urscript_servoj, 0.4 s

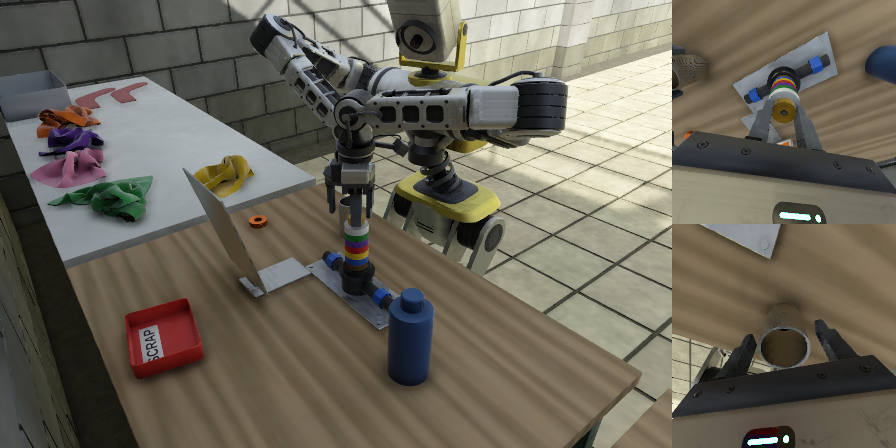R joints 123 10 -121 127 -74 53 -110, 275 -27 70, 0 0 -100, 52 -85 0, 83. L joints 120 38 -109 107 112 -84 19, 412 143 179, 0 0 -100, 70 71 0, 30. Torso joints 391. Base. Camera 965 749 644, -55 -66 -51, -76 65 -3
servoj([2.1491, 0.1821, -2.1203, 2.2124, -1.2903, 0.9212, -1.9189]) # right
rq_move(64) # right
servoj([2.0895, 0.6660, -1.9064, 1.8637, 1.9551, -1.4622, 0.3322]) # left
rq_move(185) # left
set_torso([0.391])
set_base([0.000, 0.000, 0.0000])

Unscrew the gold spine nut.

servoj([2.1509, 0.1837, -2.1181, 2.2125, -1.2869, 0.9234, -1.9209]) # right
servoj([2.1769, 0.6386, -2.0163, 1.8595, 2.0170, -1.3958, 1.2353]) # left
rq_move(255) # left
set_base([0.000, 0.000, 0.0001])
